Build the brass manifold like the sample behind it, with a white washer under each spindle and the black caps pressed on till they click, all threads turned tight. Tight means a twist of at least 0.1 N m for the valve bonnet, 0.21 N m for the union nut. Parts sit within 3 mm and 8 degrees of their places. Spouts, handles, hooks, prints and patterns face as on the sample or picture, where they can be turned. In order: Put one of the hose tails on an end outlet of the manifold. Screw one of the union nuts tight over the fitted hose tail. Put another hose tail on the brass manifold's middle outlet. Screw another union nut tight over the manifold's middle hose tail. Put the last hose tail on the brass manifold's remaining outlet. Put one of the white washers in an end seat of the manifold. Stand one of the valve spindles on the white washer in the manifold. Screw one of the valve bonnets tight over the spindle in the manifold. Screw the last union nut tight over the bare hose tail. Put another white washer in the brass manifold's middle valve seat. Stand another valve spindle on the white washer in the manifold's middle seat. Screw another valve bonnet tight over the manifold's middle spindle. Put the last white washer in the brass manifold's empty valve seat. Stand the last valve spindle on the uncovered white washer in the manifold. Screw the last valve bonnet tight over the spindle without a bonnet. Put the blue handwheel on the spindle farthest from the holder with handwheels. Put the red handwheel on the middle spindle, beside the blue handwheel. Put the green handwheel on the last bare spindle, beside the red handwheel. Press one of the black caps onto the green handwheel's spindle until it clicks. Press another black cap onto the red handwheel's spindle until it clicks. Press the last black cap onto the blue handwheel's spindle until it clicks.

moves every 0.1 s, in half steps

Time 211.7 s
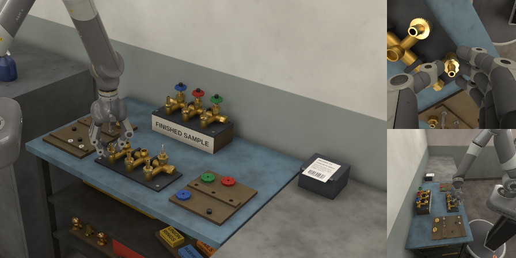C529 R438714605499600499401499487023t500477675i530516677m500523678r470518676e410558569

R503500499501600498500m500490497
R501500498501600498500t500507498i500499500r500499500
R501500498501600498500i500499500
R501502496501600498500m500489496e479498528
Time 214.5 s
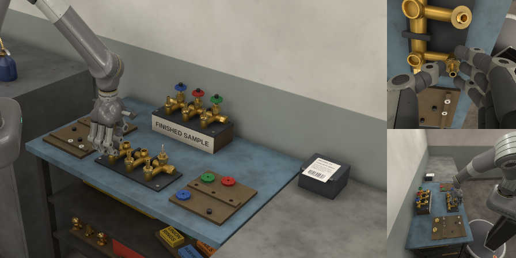C529 R439714606500600500441500420022t500479675i530513676m500524679r470515676e368577619

R500502500500592500500
R500502500500558500500
hold
hold
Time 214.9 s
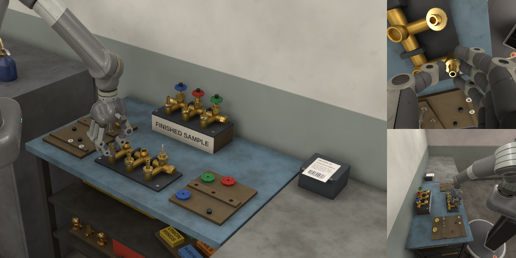C529 R439714606501600500416500446022t500479675i530513676m500524679r470515676e364582623

hold
R500500500500500500500
hold
Ri500499500
Rt500505499
Rt500503499m500491497
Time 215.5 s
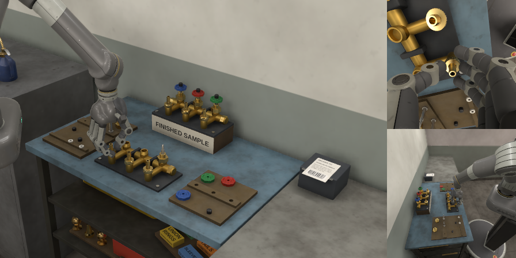C529 R439714606501600500416501446021t500479675i530512676m500523679r470515676e364582623

R501504503499494502500t500501500i500501500m500498500
R501506503499492502500t500499500i500502500m500501500r500501500
R499504502500492500500t500497500i500504500m500502500r500503500
R498502499500474500500t500495500i500505500m500502499r500505500
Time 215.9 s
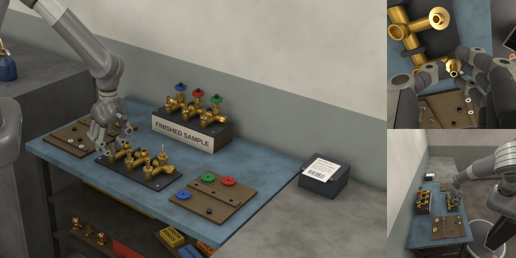C529 R439714606501600500419500441026t500478675i530515676m500527679r470517676e364582623

R498498499499436502500t500493500i500510501m500504499r500508501
R499496497499406502500t500493500i500511501m500505499r500509501
R497498497500396500500i500510501m500503499r500508501
R496500499500396500500t500497501i500506501m500499500r500505501
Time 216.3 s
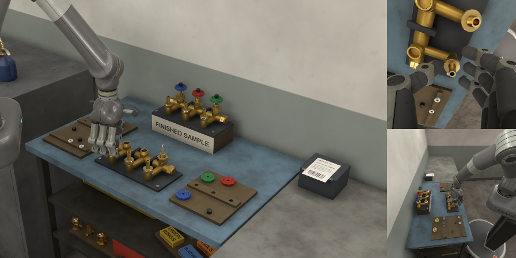C529 R438714606500600500477500403037t500471675i530526677m500531678r470526677e371573616

R498500499500396500500t500498501m500498500r500503501
R498500499500396500500r500502501
R499500497500398500500i500501500
R498500499500398500500e533476463
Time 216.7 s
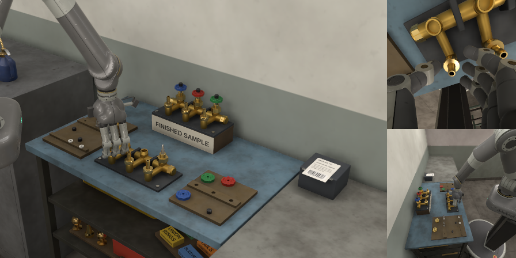C529 R438714606501600500554500416037t500469676i530528678m500529678r470528678e379566606

R500502500500398500500
R500502500499396502500
R501500498499396502500
R501500498500398500500
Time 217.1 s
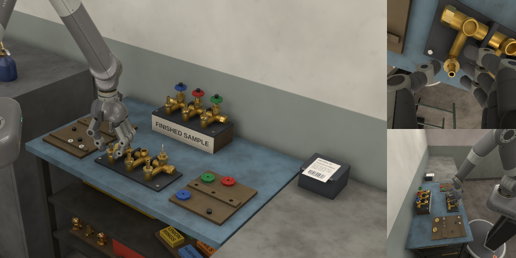C529 R438714606500600500596500472037t500469676i530529678m500529678r470528678e386561598

R498500499502398501500e527488467
R500500500502396501500
R501502498500396500500
R501502498500398500500
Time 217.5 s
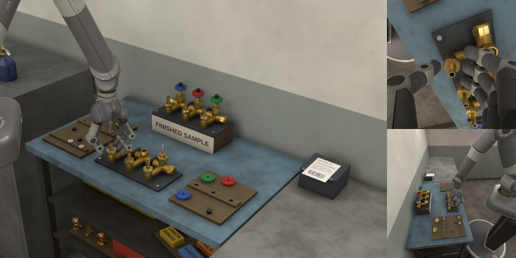C529 R438714605500600500581500558037t500469676i530529678m500529678r470528678e392559591

R500500500500398500500
R498500499500398500500
R500502500500396500500
R500502500500398500500
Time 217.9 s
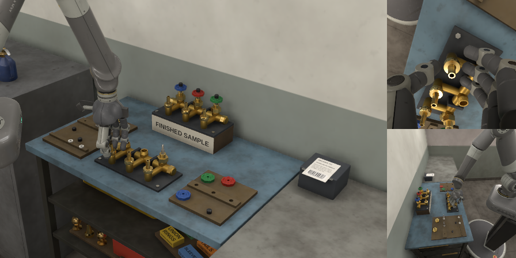C529 R438715606500600500514500599037t500469676i530529678m500529678r470528678e398557584

R500500500500398500500
R500500500500398500500e518500479
R500502500500398500500
R500502500500396500500
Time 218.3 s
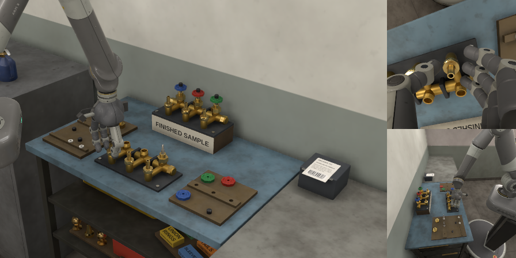C529 R438715606500600500447500585037t500469676i530529678m500529678r470528678e403557578

R503502499500396500500
R501502498500398500500
R500502500500398500500
R500502500500398500500
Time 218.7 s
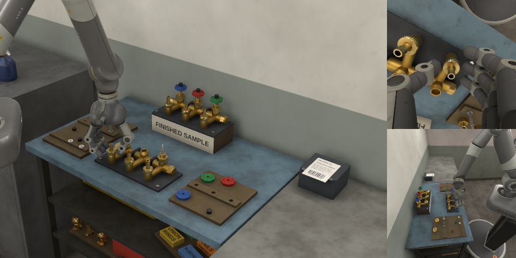C529 R438715606500600500400500510037t500469676i530529678m500529678r470528678e409558572

R500504500500396500500e520506482
R500506500500414500500
R499504502500456500500
R500502500500488500500
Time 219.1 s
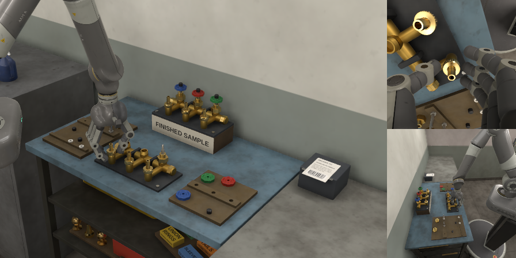C529 R438716606500600500408500461037t500469676i530529678m500529678r470528678e412559569

hold
hold
R500500500500504500500t500507500i500494500m500493500r500493500
R500500500500506500500t500512500i500488500m500488500r500488500
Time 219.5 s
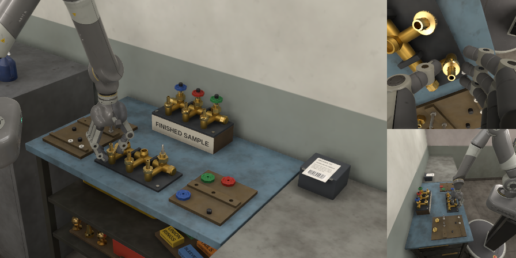C529 R438717606500600500408500461034t500470676i530528678m500528678r470527678e413559569

R500500500500506500500t500512500m500488500r500488500
R501498498500506500500t500501500m500499500r500493500
R501500498500510500500t500505497i500501499m500496497r500501499
R499502497500520500500t500511494i500500498m500492496r500500498
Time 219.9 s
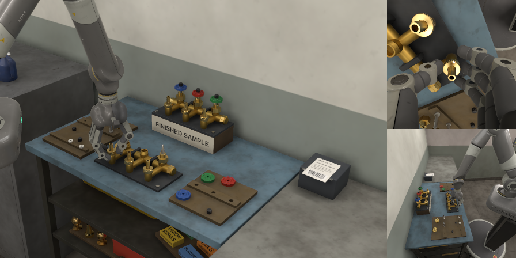C529 R438716606500600500405500468026t500475676i530518677m500524679r470518678e412559569

R501500498500552500500t500516493i500498498m500490496r500497497
R501498498500588500500
R499498497500604500500t500514495i500497499m500488496r500497499
R499498497500608500500
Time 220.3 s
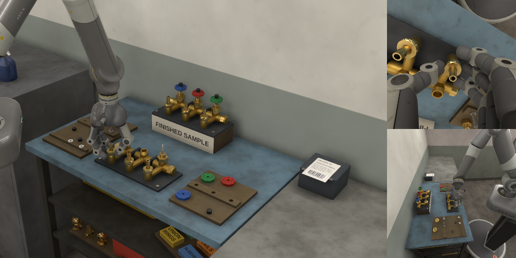C529 R439717605500600500406500533024t500478675i530516676m500525678r470514675e409559573

R499498497500608500500i500499500
R499498497500606500500t500512496m500486496
R497498497498606499500e470498534
R496498499498606499500i500499500
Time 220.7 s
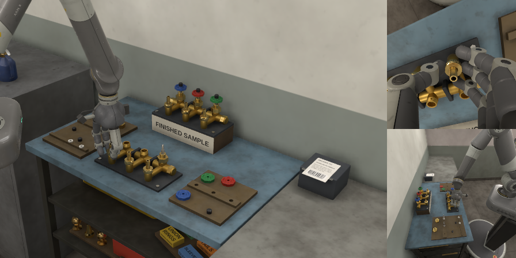C529 R438717605500600500461500592024t500479675i530515676m500526679r470514675e405558579

R498498499500604500500
R498498499500604500500
R496498499498606499500e470502536
R496500500498606499500t500512496m500484495r500499500
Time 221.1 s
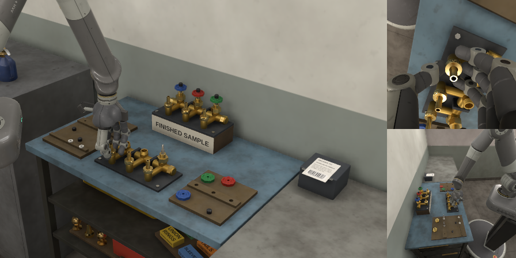C529 R438717605500600500532500595024t500479675i530514676m500526679r470514675e399559586

R497500501500604500500
R497498501500604500500
R497498501500604500500e464510538
R499500502498604499500
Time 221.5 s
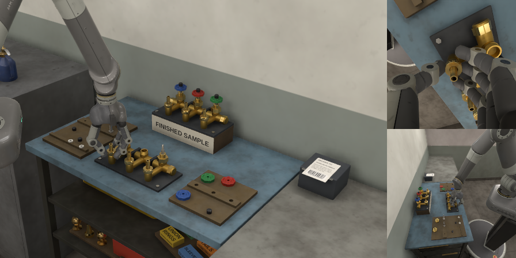C529 R437717605500600500595500532024t500479675i530514676m500526679r470513675e393560593

R499500502498606499500
R499498502500606500500
R500500500500604500500
R502500501500604500500
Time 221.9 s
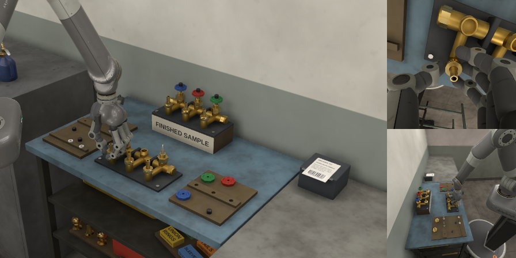C529 R437717606500600500588500453024t500479675i530514676m500526679r470513675e386563601

R502500501500606500500
R502500501500606500500
R502498501500604500500e462530544
R503500499500604500500
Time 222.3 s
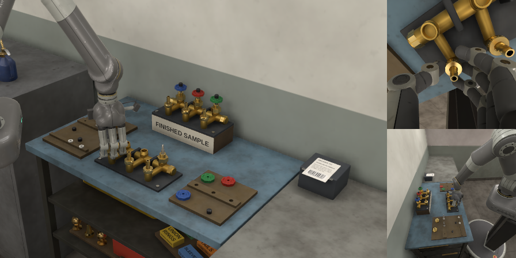C529 R438717606500600500525500403024t500479675i530514676m500526679r470513675e378569611

R503500499500606500500
R503498499500606500500
R501500498500604500500
R501500496500604500500
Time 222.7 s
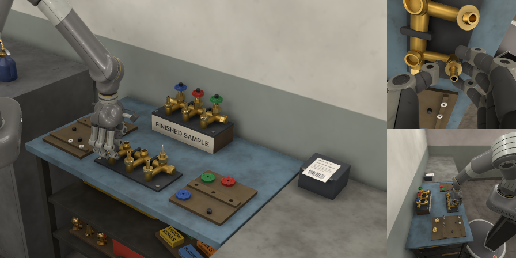C529 R439717606500600500455500411024t500479675i530514676m500526679r470513675e370577620

R501500496500606500500i500499500m500483495r500499500e465546536
R501500496500598500500
R499498497500560500500
hold
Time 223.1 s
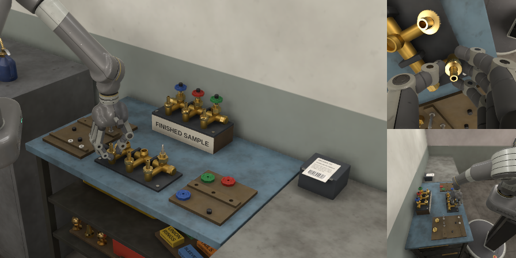C529 R439717606500600500409500458024t500479675i530514676m500526679r470512675e365586626

hold
hold
Rt500506498m500491498
R498500499501496498500t500501500m500499500
R498500499501492498500t500499500i500502500m500501500r500502500
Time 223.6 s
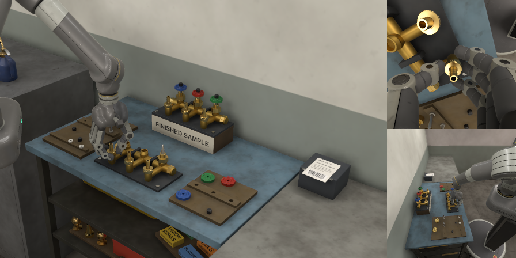C529 R439717606500600500410500457026t500477676i530513676m500526679r470512675e364586626

R498498499500484500500t500497500i500503500m500503500r500503500
R500494500500448500500t500497499i500505500m500504499r500505500
R500488500500410500500t500493499i500510501m500507499r500511501
R498490499500396500500t500493500i500511502m500503500r500512502
